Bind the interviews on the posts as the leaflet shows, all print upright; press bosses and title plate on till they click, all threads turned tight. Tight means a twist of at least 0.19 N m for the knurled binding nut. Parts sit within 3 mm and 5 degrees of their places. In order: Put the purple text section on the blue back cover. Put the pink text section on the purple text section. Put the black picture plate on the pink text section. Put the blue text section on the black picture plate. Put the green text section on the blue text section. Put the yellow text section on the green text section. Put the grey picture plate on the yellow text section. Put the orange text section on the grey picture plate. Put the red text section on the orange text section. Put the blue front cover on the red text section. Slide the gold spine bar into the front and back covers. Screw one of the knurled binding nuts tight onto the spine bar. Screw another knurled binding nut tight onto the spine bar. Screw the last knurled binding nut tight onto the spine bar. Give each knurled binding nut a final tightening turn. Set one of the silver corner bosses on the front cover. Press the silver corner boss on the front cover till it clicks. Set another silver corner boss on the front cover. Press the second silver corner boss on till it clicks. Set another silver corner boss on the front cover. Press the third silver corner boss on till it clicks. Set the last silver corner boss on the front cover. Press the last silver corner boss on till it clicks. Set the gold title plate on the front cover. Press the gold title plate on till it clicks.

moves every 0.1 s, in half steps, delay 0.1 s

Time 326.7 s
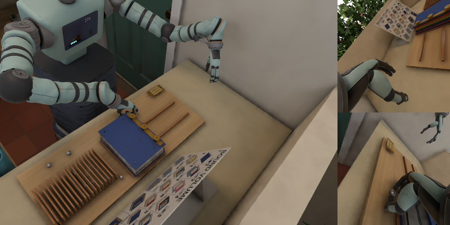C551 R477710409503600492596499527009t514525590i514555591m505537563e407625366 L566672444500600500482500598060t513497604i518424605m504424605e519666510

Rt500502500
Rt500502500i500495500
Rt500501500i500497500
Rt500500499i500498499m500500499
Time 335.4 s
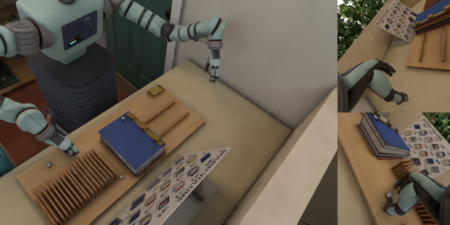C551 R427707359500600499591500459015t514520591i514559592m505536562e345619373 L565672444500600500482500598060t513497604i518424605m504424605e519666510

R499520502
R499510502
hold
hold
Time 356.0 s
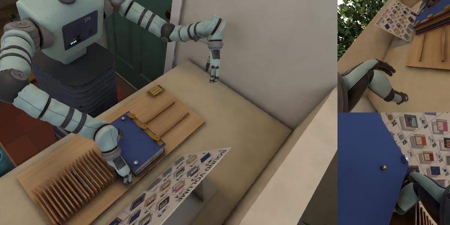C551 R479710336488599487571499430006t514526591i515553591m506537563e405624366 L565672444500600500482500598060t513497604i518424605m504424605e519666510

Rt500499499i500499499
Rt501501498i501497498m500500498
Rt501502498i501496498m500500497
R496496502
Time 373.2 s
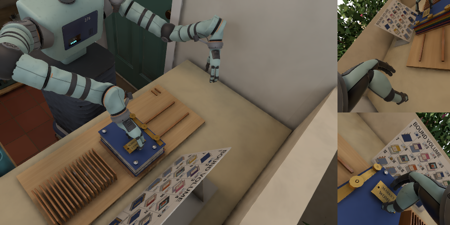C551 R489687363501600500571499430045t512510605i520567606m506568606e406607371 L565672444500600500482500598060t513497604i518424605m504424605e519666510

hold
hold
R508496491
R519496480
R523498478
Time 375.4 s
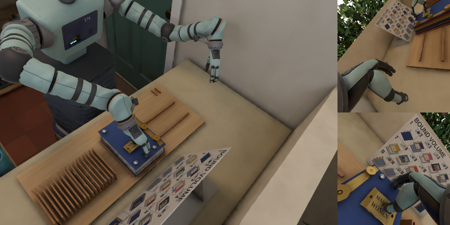C551 R494689358500600501571500430046t513510605i520568606m506569606e410610372 L565672444500600500482500598060t513497604i518424605m504424605e519666510

R496500499
R497500497
R495500496
hold
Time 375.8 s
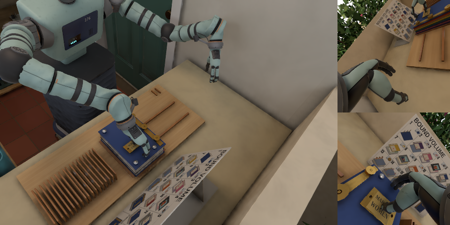C551 R494689357500600500571500430046t513510605i520568606m506569606e410610371 L566672444500600500482500598060t513497604i518424605m504424605e519666510

hold
R496496502
hold
hold
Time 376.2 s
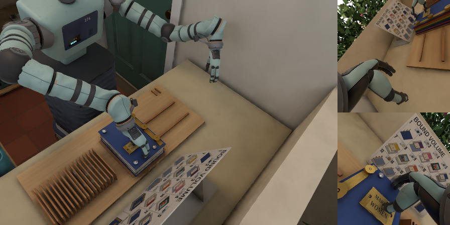C551 R493689357501600500571500430046t512510605i520568606m506569606e409610371 L565672444500600500482500598060t513497604i518424605m504424605e519666510

R499496504
R501498508
R499504507
R497510503
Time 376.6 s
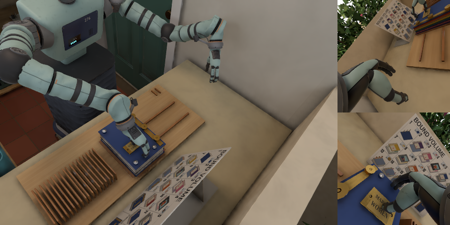C551 R493689357501600500571500430046t512510605i520568606m506569606e410610371 L565672444500600500482500598060t513497604i518424605m504424605e519666510

R497516500t501499500
R497522500
R498522499
hold
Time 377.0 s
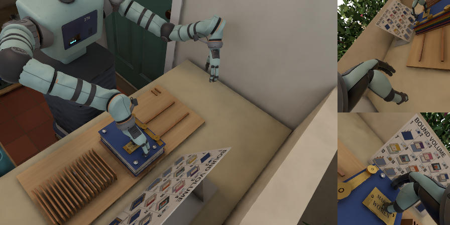C551 R493690358501600500571500430045t511511604i520568606m506569606e410611371 L565672445500600500482500598060t513497604i518424605m504424605e519666510

Rt502498501
Rt503498501
R496516499
R496502499e503498503
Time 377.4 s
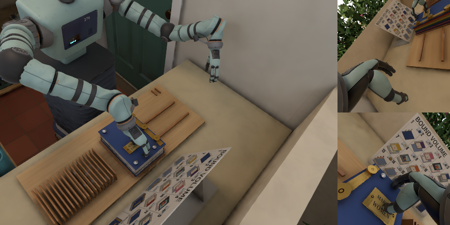C551 R494690358500600501572501430045t511511604i520568606m506569606e411611371 L565672444500600500482500598060t513497604i518424605m504424605e519666510

R496484499t504498501e499488504
R490460497t503497501
R478440495t500499500
R462440490t498501500
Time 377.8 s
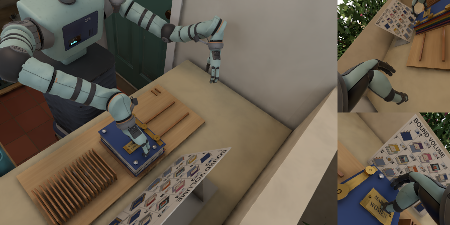C551 R493687357500600501571500430047t515509605i520568606m506569606e408608372 L566673444500600500482500598060t513497604i518424605m504424605e519666510

R449448484
R444454480
R445458478
R454464483
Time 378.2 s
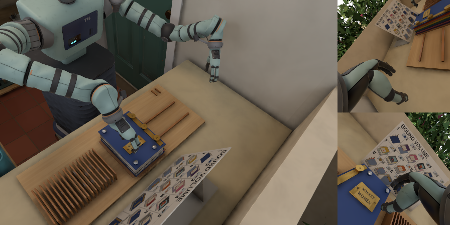C551 R483675354501600500571499430047t513509605i520568606m506569606e396603370 L565672444500600500482500598060t513497604i518424605m504424605e519666510

R466472488
R481484495
hold
hold
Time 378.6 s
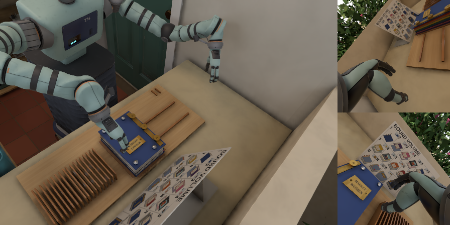C551 R476669350501600500571499430047t513509605i520568606m506569606e387602370 L565672444500600500482500598060t513497604i518424605m504424605e519666510

hold
hold
hold
hold
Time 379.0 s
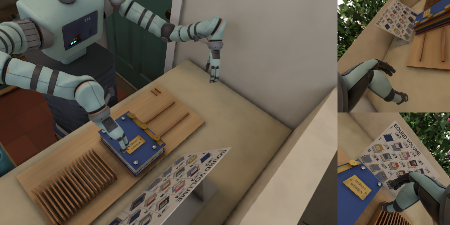C551 R476669350501600500571500430047t513510605i520568606m506569606e387602370 L565672444500600500482500598060t513497604i518424605m504424605e519666510

hold
hold
hold
hold
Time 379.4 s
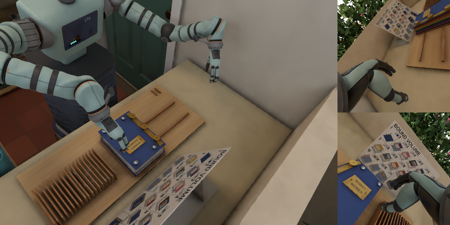C551 R476669350501600500571500430047t513510605i520568606m506569606e387602370 L565672444500600500482500598060t513497604i518424605m504424605e519666510

hold
hold
hold
hold
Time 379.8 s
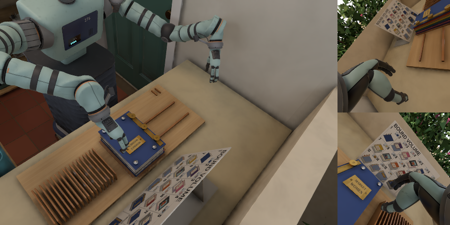C551 R476669350501600500571500430047t513510605i520568606m506569606e387602370 L565672444500600500482500598060t513497604i518424605m504424605e519666510

done
